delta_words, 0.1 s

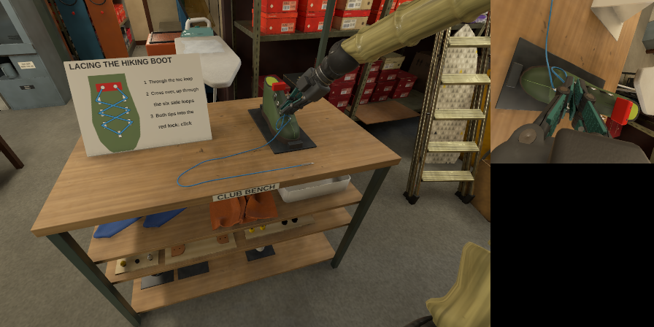R 149 352 730, -52 80 31, -27 -50 82, 6. Camera 471, 0 63 77, 100 0 0

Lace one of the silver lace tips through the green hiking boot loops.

R up 1 open 15
